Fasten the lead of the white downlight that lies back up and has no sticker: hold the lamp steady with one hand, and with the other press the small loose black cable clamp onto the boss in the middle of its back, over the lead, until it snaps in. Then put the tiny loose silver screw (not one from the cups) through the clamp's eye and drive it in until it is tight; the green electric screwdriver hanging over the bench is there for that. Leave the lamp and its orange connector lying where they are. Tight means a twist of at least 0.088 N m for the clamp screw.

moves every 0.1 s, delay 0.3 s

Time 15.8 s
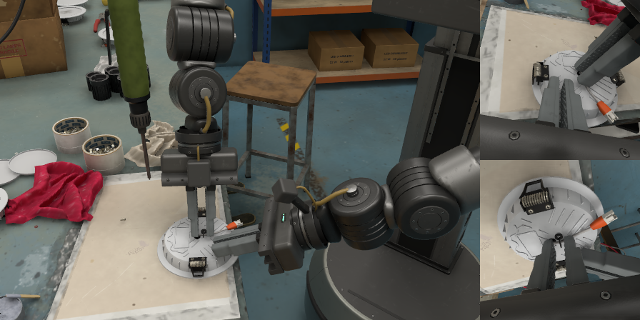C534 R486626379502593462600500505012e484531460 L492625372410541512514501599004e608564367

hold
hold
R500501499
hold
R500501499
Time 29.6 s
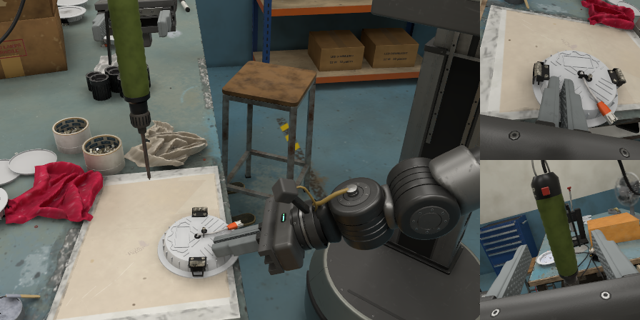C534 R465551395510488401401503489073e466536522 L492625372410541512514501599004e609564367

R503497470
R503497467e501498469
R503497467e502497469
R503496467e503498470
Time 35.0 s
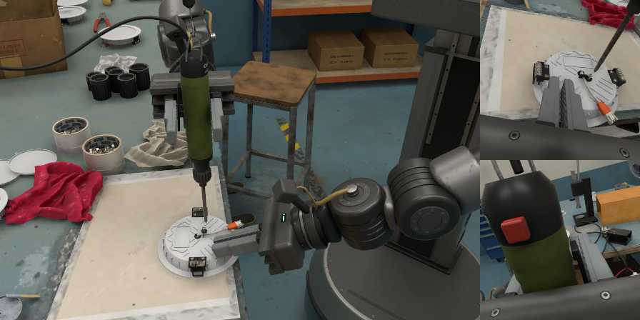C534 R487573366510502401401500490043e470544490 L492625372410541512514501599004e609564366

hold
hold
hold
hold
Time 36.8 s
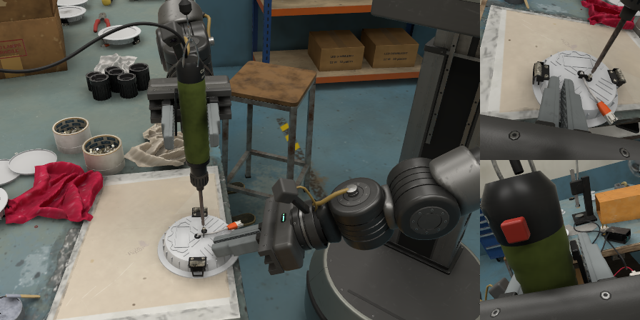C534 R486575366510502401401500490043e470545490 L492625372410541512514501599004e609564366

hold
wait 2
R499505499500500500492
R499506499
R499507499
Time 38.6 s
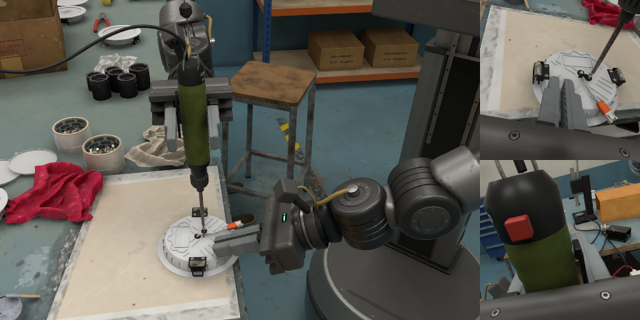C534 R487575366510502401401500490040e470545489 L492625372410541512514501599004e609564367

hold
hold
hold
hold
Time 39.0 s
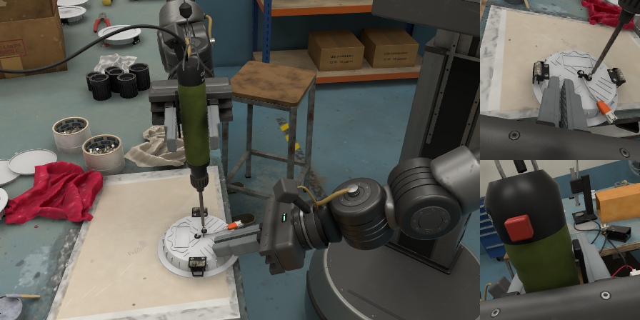C534 R487575366510502401401500490040e470545489 L492625372410541512514501599004e609564367

hold
hold
hold
hold
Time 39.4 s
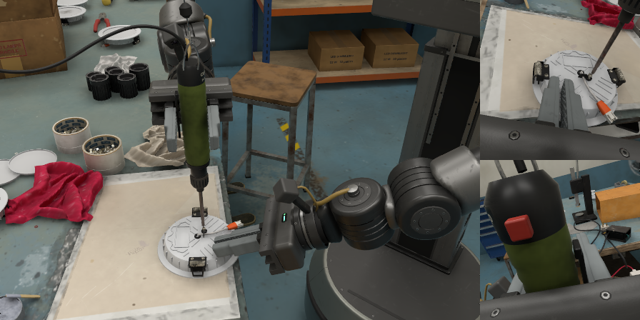C534 R487575366510502401401500490040e470545489 L492625372410541512514501599004e609564367

hold
hold
hold
hold
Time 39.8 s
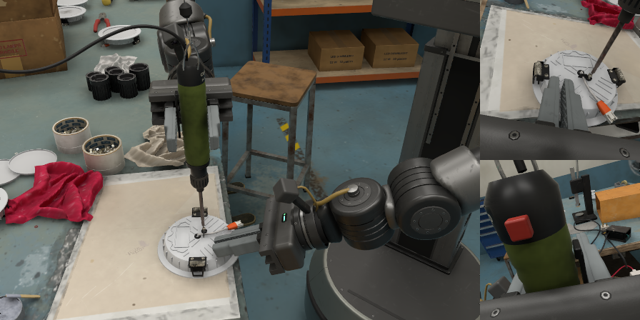C534 R487575366510502401401500490040e470545489 L492625372410541512514501599004e609564367

hold
hold
hold
hold
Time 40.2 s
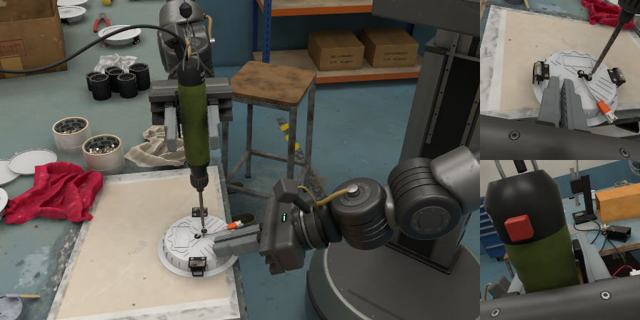C534 R487575366510502401401500490040e470545489 L492625372410541512514501599004e609564367

hold
hold
hold
hold
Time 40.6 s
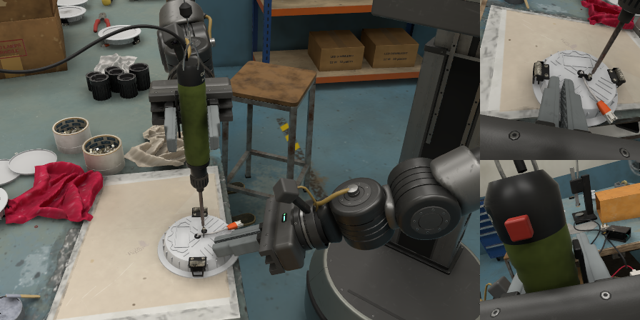C534 R487575366510502401401500490040e470545489 L492625372410541512514501599004e609564367

hold
hold
hold
hold
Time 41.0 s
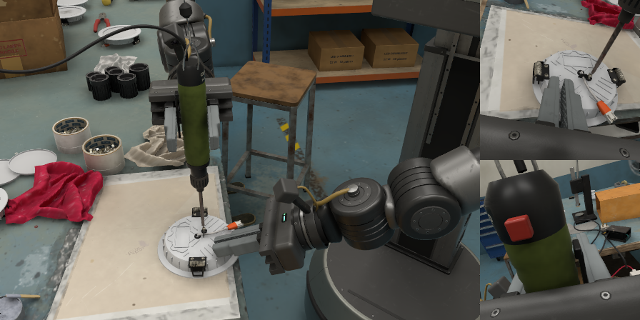C534 R487575366510502401401500490040e470545489 L492625372410541512514501599004e609564367

hold
hold
hold
hold
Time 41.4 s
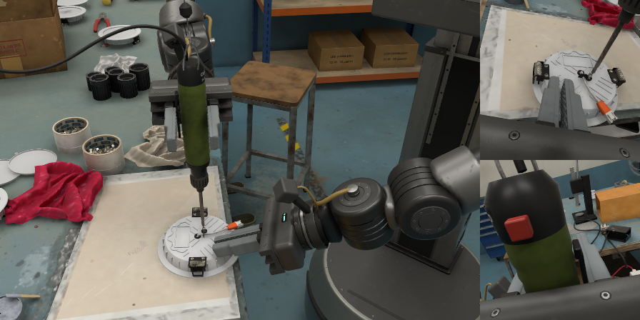C534 R487575366510502401401500490040e470545489 L492625372410541512514501599004e609564367

hold
hold
hold
hold
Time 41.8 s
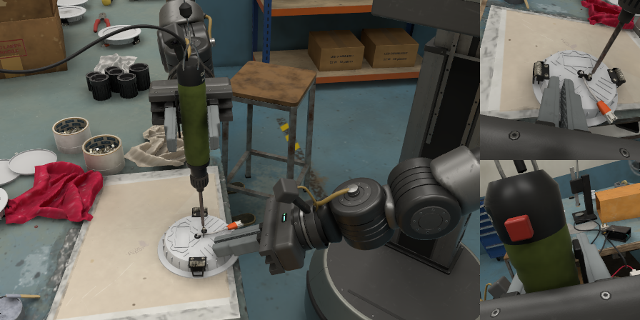C534 R487575366510502401401500490040e470545489 L492625372410541512514501599004e609564367

hold
hold
hold
hold
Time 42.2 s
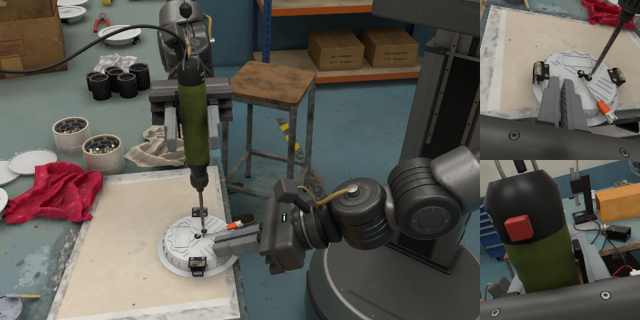C534 R487575366510502401401500490040e470545489 L492625372410541512514501599004e609564367

hold
hold
hold
hold
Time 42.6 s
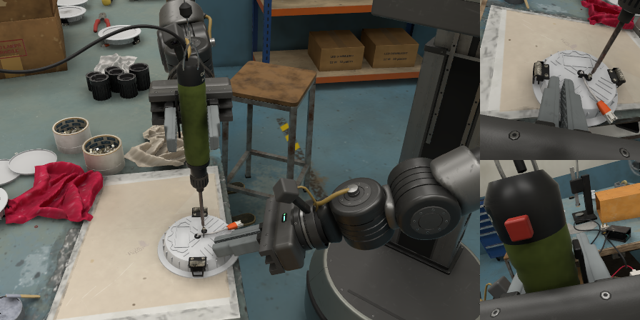C534 R487575366510502401401500490040e470545489 L492625372410541512514501599004e609564367

hold
hold
hold
hold
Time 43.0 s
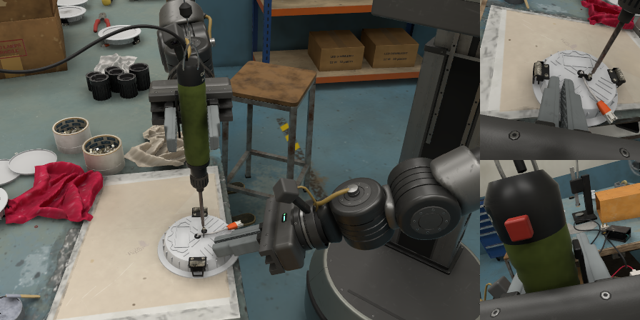C534 R487575366510502401401500490040e470545489 L492625372410541512514501599004e609564367

hold
R499507500500500500508
R499505500
R498502499
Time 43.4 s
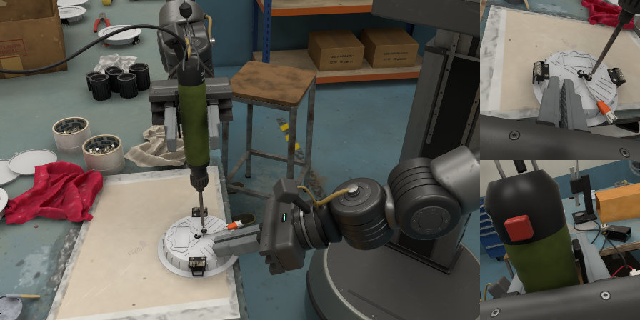C534 R487575366510502401401500490040e470545489 L492625372410541512514501599004e609564367

R498499499 L500506500
R499497499499500501508
hold
L501505500
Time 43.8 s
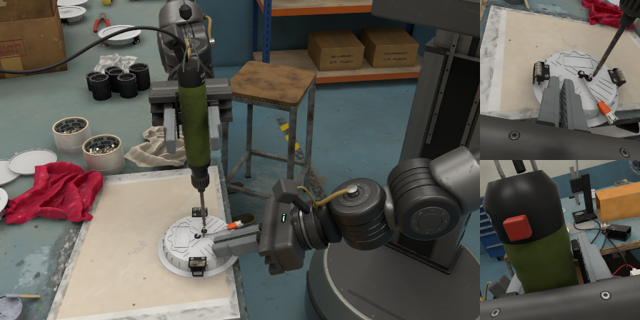C534 R486576366510502401401501490042e470545490 L491625372410541512514501599004e609564366

hold
hold
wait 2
R500502499
R500504499
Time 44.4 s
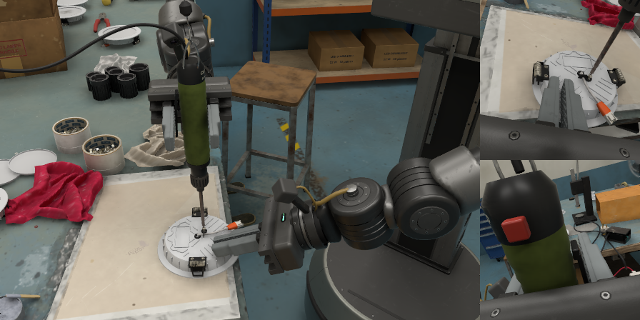C534 R487575366510502401401500490043e470545490 L492625372410541512514501599004e609564366

R499505499
R499505499
R500506499
L500506499
hold
R499506499
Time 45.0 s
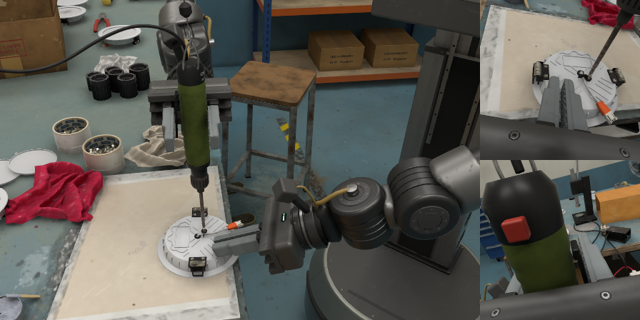C534 R487575366510502401401500490043e470546489 L492625372410541512514501599004e609564367

hold
R499506499500500500492
R499507499
R500507499
hold
R499508499
R498507499500500500493
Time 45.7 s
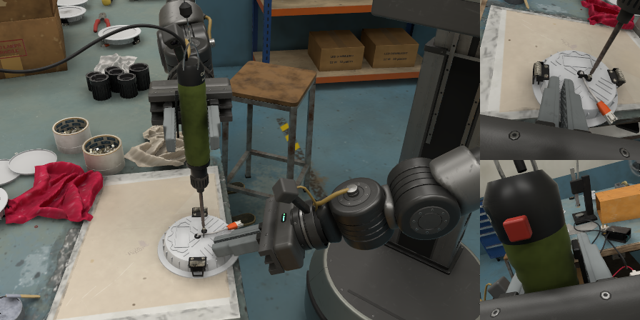C534 R487575365510502401401500490040e470546489 L492625372410541512514501599004e609564367

R499507499
R499507499500501501500
hold
R499507499
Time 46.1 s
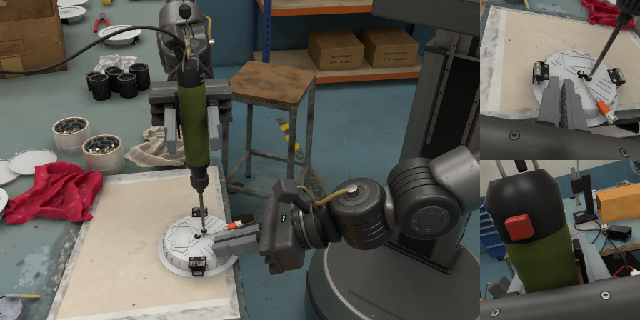C534 R487576366511502401401501489040e470546489 L492625372410541512514501599004e609564367

hold
R499507499
hold
R499507499
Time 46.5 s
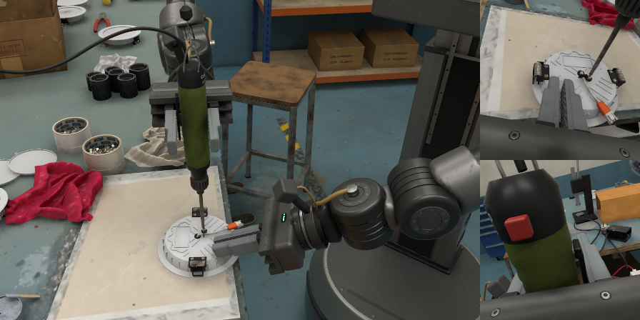C534 R487576366511502401401501489040e471546489 L492625372410541512514501599004e609564367

R498507499
hold
hold
R498505499500501500508
R499503499
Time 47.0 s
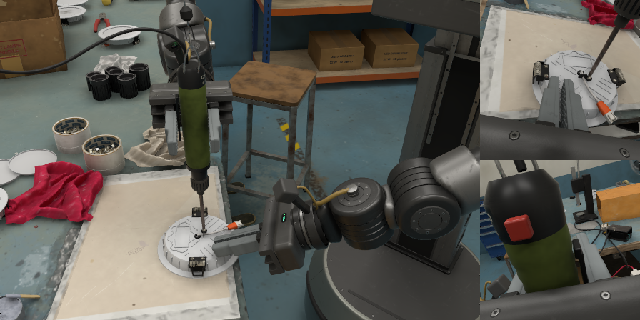C534 R487576365511502401401500489040e471546489 L492625372410541512514501599004e609564367

R499502499
R499502499500500500508
R499502500500500500500 L501505500
R499502500500500500508
hold
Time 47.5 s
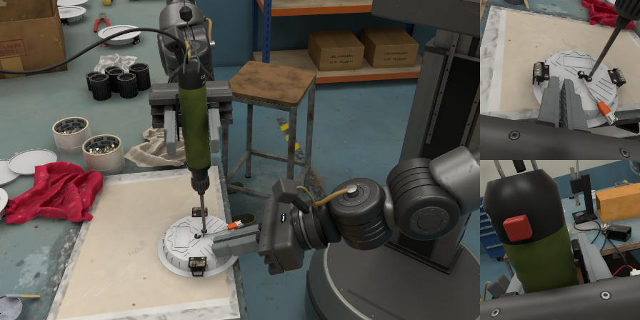C534 R487576365510502401401500490042e470546489 L491625372410541512514501599004e609564367

R500503499
hold
hold
R500496499 L506494499
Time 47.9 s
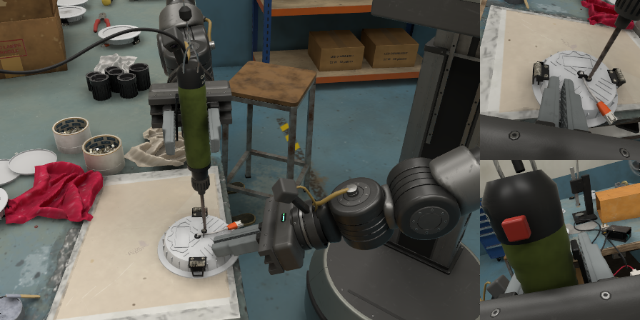C534 R487576366510502401401500490043e470546489 L492625372410541512514501599004e609564366

R499487499 L512483498500500499526
R496476500 L522471496e521473476
R493469501499500500500 L532467496500500500540
R484465503496500500500 L539465495500500500537
R475467504494500499500 L539468495
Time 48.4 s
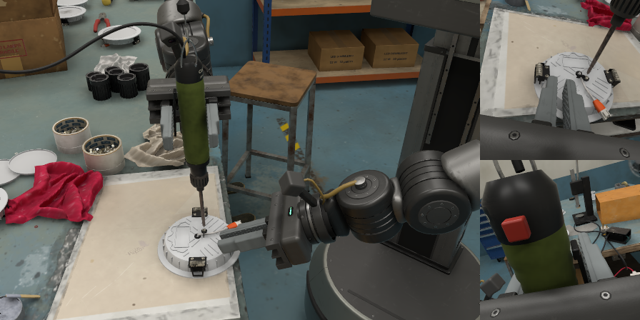C534 R486573365511502401401501489043e470545490 L495621371410542512513501599016e612561363

R469468504494500499500 L524480497
R470468504494500499500 L508493499
R476474504495501499500
R483482503496501499500e499493502
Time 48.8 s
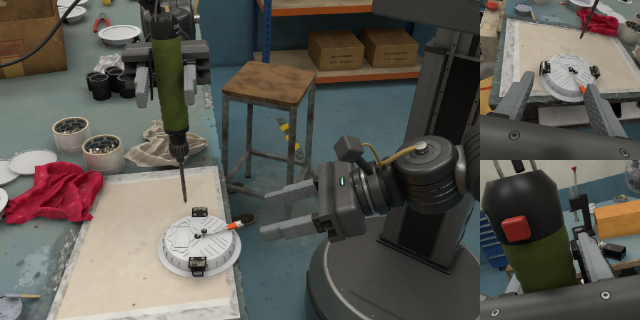C534 R478559366511495401401501489043e469539493 L511607369410542511513501599060e627548351

R491490501e500496499
hold
hold
L500501501
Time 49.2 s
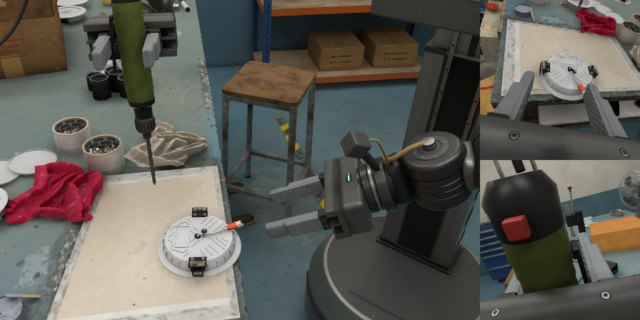C534 R468549368510488401401502490043e468536496 L511606369410542512513501599060e629547350

hold
hold
R501500501
hold
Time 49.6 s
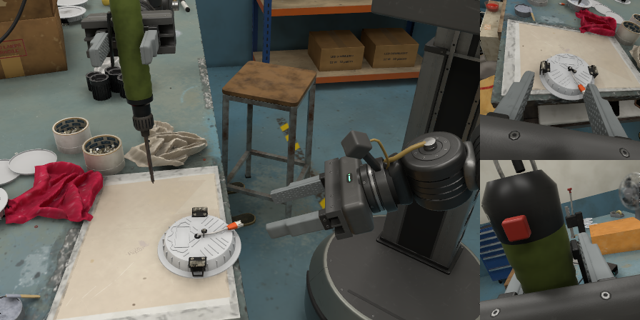C534 R468548368510488401401502490043e468536496 L511606369410542512513501599060e629547350

hold
hold
hold
R501500500500500500523
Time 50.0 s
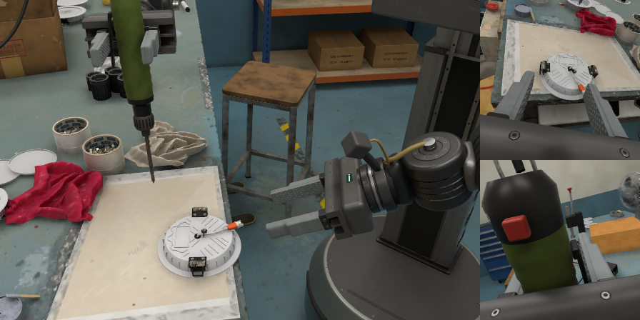C534 R468549368510489401401502490043e468536496 L511606369410542512513501599060e629547350

hold
R500500500
hold
hold
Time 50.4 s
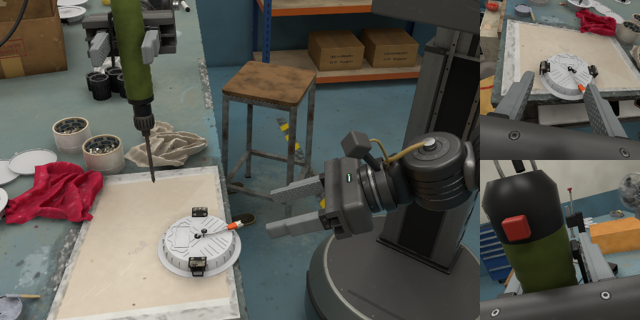C534 R469549368510489401401502490059e468536496 L511606369410542512513501599060e629547350

hold
hold
hold
R499501509500500500503
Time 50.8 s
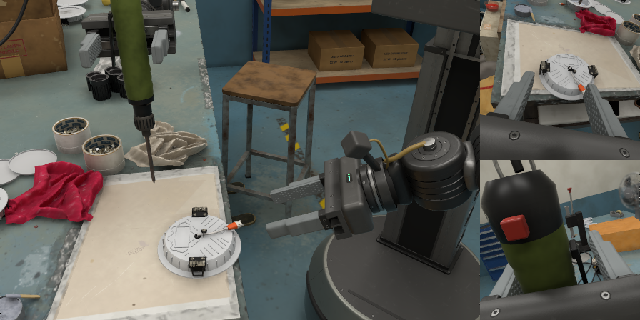C534 R468549368510489401401502490066e468536496 L511606369410542512513501599060e629547350

R498502519500500500509
R497503531
R496503540500499500514
R495504543
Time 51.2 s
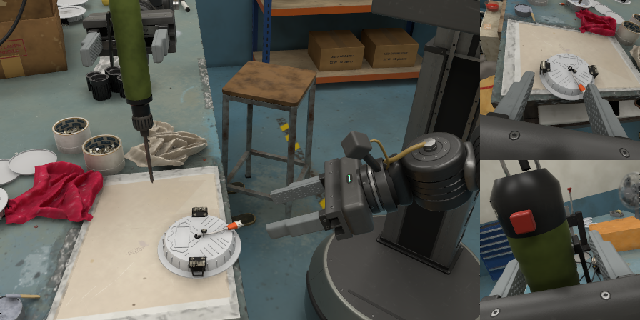C534 R468549372510489401401502490067e467536500 L511606369410542512513500599060e629547350

R495504543500500500506
R496505542
R496505541500500500503
R496503534
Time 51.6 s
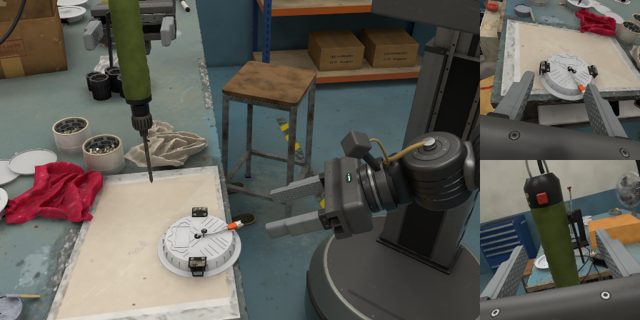C534 R466551387510489401401502490087e466536512 L511606369410542512513501599060e629547350

R497502524
R499501512
hold
hold
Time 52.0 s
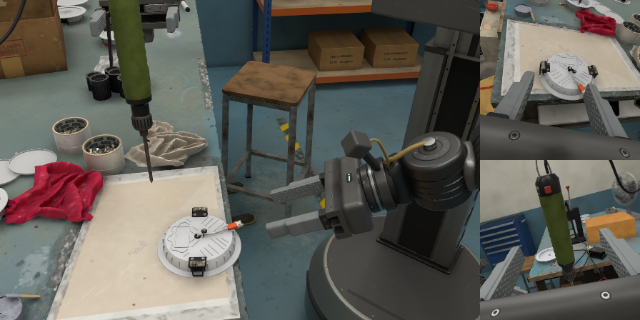C534 R464552403509489401400502490090e466536529 L511606369410542512513501599060e629547350

R501500500
hold
hold
hold
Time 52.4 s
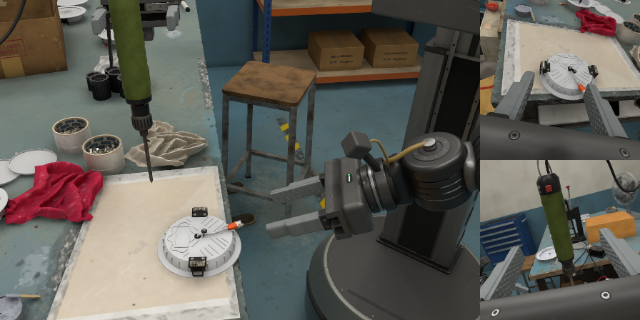C534 R464552405510489401401502490090e467536532 L511606369410542512513501599060e629547350

hold
hold
hold
hold
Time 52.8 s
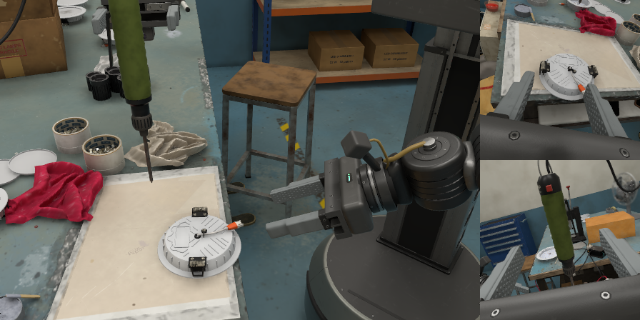C534 R464553405510489401401502490090e467536532 L511606369410542512513501599060e629547350

hold
hold
hold
hold
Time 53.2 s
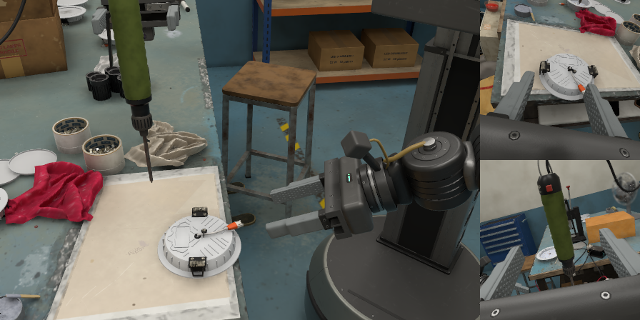C534 R464553405510489401401502490090e467536532 L511606369410542512513501599060e629547350

done
